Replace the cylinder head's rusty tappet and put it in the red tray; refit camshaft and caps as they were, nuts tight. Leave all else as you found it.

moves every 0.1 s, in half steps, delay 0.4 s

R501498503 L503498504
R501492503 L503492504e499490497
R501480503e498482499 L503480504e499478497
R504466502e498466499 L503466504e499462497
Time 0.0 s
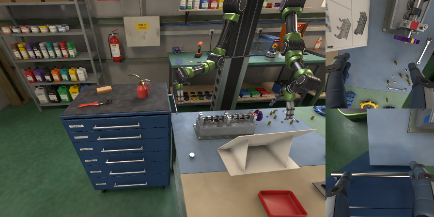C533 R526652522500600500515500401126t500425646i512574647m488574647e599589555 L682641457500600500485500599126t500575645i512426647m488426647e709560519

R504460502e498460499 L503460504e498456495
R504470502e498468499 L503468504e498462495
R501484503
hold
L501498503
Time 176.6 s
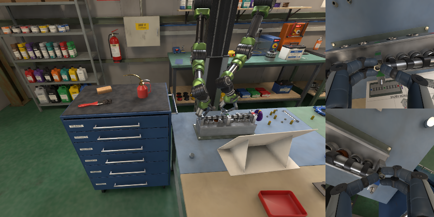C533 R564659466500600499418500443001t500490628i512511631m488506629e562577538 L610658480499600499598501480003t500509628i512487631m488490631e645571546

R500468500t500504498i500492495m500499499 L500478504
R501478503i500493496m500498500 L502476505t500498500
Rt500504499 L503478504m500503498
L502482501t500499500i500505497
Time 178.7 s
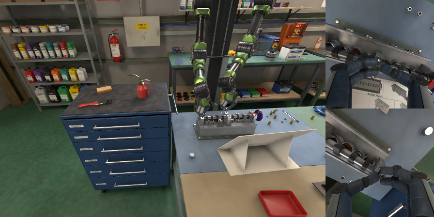C533 R563654466500600500427500432001t500491628i512511632m488507629e562576537 L610654480500600500596500528003t500509628i512488631m488491631e642566539

R498486572498588499500 L503490570500588500500
R497494589500594500500 L504496582498592499500t500497499i500506496
R496500600500594500500 L504506586500592500500i500507496m500503498
R498502601500594500500 L504512582500592500500
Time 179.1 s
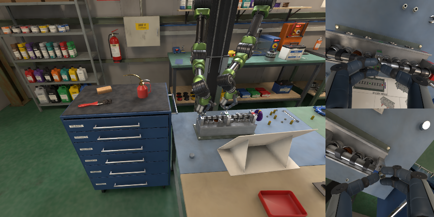C533 R563652466500600500420500440001t500491628i512511632m488507629e562578540 L609652480500600500598500518003t500509628i512488631m488491631e644569543

R496506600500594500500 L503526579500586500500
R496510596500594500500 L503540574499578502500
R495522593500590500500 L502564572499564502500i500506496
R497536589500584500500 L502584569499550502500i500507496
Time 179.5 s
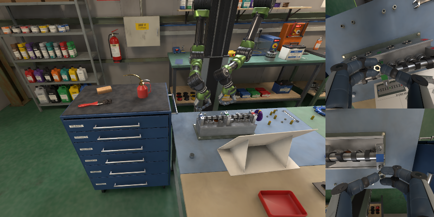C533 R562650479500600500400500495001t500491628i512511631m488507629e564585563 L610650493500600500592500461003t500509628i512488631m488491631e653580561

R497560582499572502500 L500600564500540500500i500506496
R497582573499560502500 L501606557500536500500i500507496
R497598564499552502500 L501608553499536502500i500507495
R497608560499548502500 L501608553499536502500
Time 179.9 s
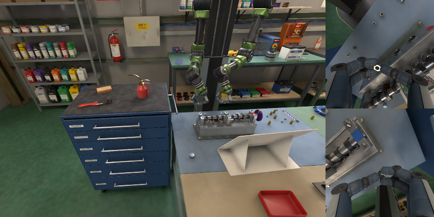C533 R562652496500600500413500549001t500491628i512511631m488507629e570586587 L610657506500600500563500423003t500509628i512488631m488491631e664585574

R497610557499546502500 L501608553499536502500
R497610555497546501500 L499604552501532503500
R497608555497546501500 L500582538501524503500
R498604554499544502500 L501558523
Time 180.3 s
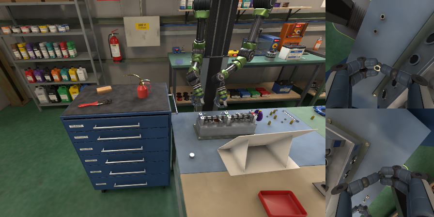C533 R561664509500600500439500579001t500491628i512510631m488507629e575583601 L610675516501600500543500410003t500509628i512488631m488491630e667585578

R499586540499532502500 L502536510500506500500
R498562524500518500500 L500522504t500498500
R499538511500508500500 Lt500499500i500506496m500502499
R500522504t500503499i500495497m500498499 Li500504497
